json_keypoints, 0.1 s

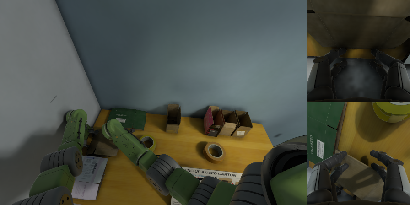R 581 63 49, 32 -5 -95, -95 -7 -32, 56, tips 19 -36 146, 18 36 146, -18 40 147, -18 -36 147. L 645 285 18, 6 13 -99, -94 34 -1, 60, tips 17 38 147, 18 -38 147, -18 -38 147, -18 38 147. Base. Camera 111 -19 840, 66 -17 -73, -25 -97 0
{"right": {"points": [542.2, 69.1, 162.8, 616.3, 65.2, 61.2, 544.8, 60.1, 37.3], "thumb": [18.8, -35.9, 146.3], "index": [18.4, 35.6, 146.4], "middle": [-18.4, 39.9, 146.6], "ring": [-18.4, -35.7, 146.6]}, "left": {"points": [638.4, 269.8, 136.3, 607.8, 299.0, 17.2, 682.5, 271.9, 17.9], "thumb": [17.3, 37.6, 146.7], "index": [18.4, -37.9, 146.6], "middle": [-18.4, -38.0, 146.8], "ring": [-18.4, 38.0, 146.8]}, "base": [0.0, 0.0, 0.000]}

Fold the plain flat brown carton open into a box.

{"right": {"points": [543.1, 69.7, 177.2, 617.7, 65.4, 75.9, 545.9, 61.5, 51.6], "thumb": [18.8, -36.0, 146.3], "index": [18.4, 35.8, 146.5], "middle": [-18.4, 28.3, 145.6], "ring": [-18.4, -35.9, 146.6]}, "left": {"points": [636.6, 266.2, 133.7, 603.1, 294.4, 14.7, 680.5, 267.2, 14.7], "thumb": [19.6, 38.5, 146.7], "index": [18.4, -39.5, 147.1], "middle": [-18.4, -37.8, 146.7], "ring": [-18.4, 37.7, 146.7]}, "base": [0.1, 0.1, 0.000]}
